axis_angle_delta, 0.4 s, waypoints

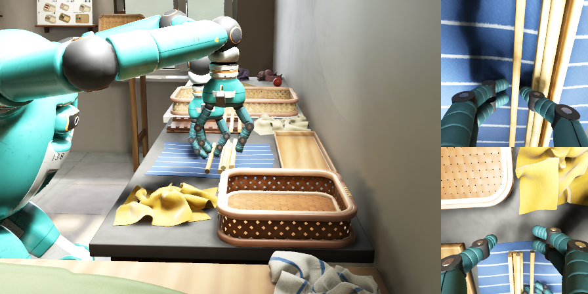R 572 -223 96, 0 0 -100, -100 1 0, 49, tips 0 -34 146, 12 33 147, -12 33 147. L 530 -18 21, 9 -1 -100, 100 -2 9, 15, tips 0 17 146, 12 -16 147, -12 -15 147. Base. Camera 609 -1269 391, -4 96 -27, 100 4 0

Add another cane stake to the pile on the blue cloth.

right gripper: 5.0; thumb: 0.0 0.0 0.0; index: 0.0 0.0 0.0; middle: 0.0 0.0 0.0
left position: 0.0 0.4 0.9; gripper: 1.5; thumb: 0.0 -0.1 0.0; index: 0.0 0.0 -0.1; middle: 0.0 -0.1 0.0
base: 0.0 0.0 0.0
